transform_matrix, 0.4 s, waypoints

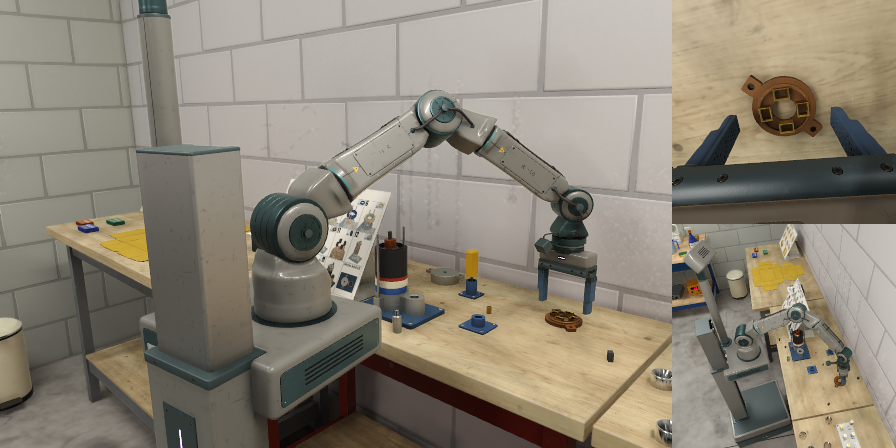R 563 -353 48, 0 0 -100, 26 97 0, 95. Base. Camera -626 -652 500, 76 61 -22, 62 -79 -3
matrix: -0.965 0.262 -0.003 0.563 0.262 0.965 0.000 -0.353 0.003 -0.001 -1.000 0.048; gripper: 0.095
base: 0.000 0.000 0.000

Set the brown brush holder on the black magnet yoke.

matrix: -0.967 0.254 -0.003 0.565 0.254 0.967 0.000 -0.354 0.003 -0.001 -1.000 0.014
